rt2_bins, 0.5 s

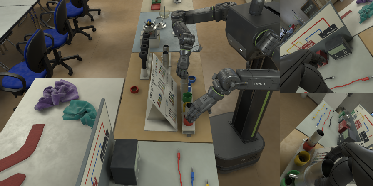R 452 37 236, -1 0 -100, 54 84 -1, 36, tips 13 14 105, 19 62 106, 4 63 106, -11 55 102, -23 56 92. L 562 441 355, 0 0 -100, -100 0 0, 81, tips 13 10 103, 18 -89 104, 3 -90 105, -11 -90 102, -24 -88 86. Base. Camera 927 1072 1140, -14 -73 -67, -96 26 -8

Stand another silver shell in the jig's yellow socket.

0 134 187 116 128 128 111 190 128 128 128 128 128 128 128 128 128 128 128 128 128 128 128 128 128 128 128 128 128 0 128 128 128 128 128 128 128 128 128 128 128 128 128 128 128 128 128 128
